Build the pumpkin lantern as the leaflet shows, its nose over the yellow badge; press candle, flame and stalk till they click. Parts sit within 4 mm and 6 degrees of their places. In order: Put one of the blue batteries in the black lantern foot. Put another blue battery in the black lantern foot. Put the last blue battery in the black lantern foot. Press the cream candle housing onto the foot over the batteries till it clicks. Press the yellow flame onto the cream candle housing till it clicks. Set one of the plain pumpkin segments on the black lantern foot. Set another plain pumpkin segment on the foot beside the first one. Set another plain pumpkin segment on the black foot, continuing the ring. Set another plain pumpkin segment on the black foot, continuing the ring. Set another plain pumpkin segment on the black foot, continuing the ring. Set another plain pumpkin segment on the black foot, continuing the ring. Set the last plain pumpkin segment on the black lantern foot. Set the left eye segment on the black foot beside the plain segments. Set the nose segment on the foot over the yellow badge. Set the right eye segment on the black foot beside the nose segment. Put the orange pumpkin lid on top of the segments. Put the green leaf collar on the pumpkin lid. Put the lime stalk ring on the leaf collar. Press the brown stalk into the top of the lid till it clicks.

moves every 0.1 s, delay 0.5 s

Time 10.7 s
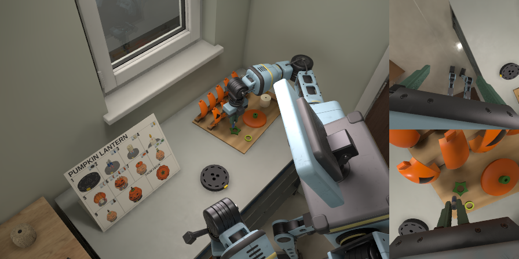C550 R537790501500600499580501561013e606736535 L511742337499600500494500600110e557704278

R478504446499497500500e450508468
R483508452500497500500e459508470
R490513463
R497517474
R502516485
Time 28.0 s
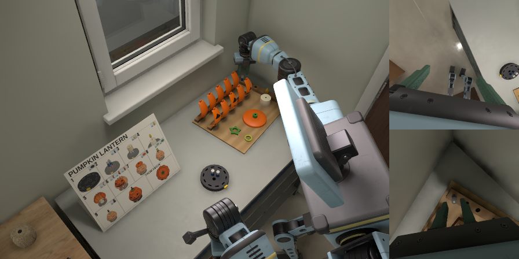C550 R557798600497600499599503511030e598739534 L511742337499600500494500600110e557704278

hold
R500500500500500500494
hold
R499500500500500500496
hold
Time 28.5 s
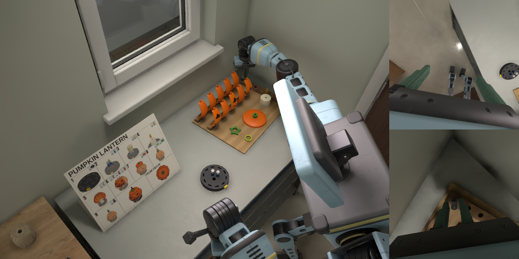C550 R557804600498600499599503511024e596741534 L511742337499600500494500600110e557704278

R500499499500500500496
R500493499
R500485500500500500504
R500474499
R499465496499501500500
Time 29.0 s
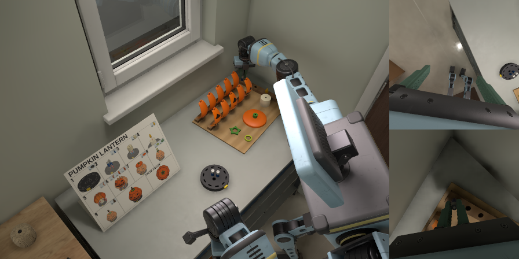C550 R556804600498600499599503511013e596741534 L511742337499600500494500600110e557704278

R498455488499502500500
R496448478500502500500e526492503
R496449467500503500500
R494457457500503500500
R491467448500503499500
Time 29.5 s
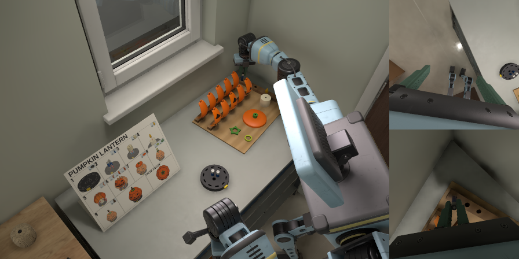C550 R556798599498600499599502511012e598739534 L511742337499600500494500600110e557704278

R488475441499503500500
R486484437498504500500
R485492434498504500500
R483500433499504500500e504504500
R482505433499504500500
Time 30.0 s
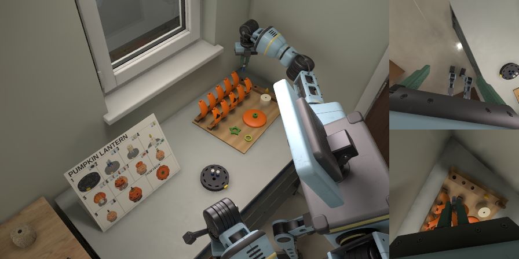C550 R555772586498600500600502507012e611735535 L511741337499600500494500600110e557704278

R481510434498504500500
R481513435498504499500
R480515435499504499500
R480516434499504500500
R480515435499504500500
